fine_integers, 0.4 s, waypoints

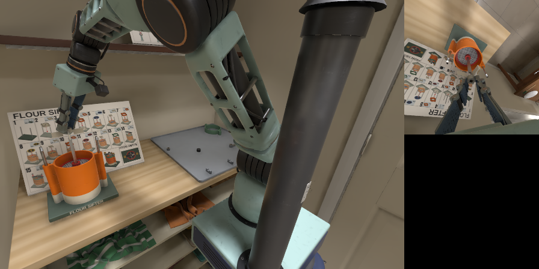R 490 348 278, 31 31 -90, -70 71 0, 21. Base. Camera -167 374 499, 70 -59 -40, -63 -78 6
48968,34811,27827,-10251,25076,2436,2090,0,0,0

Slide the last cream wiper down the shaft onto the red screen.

49044,34757,26826,-10249,25081,2431,58,-9,-11,0
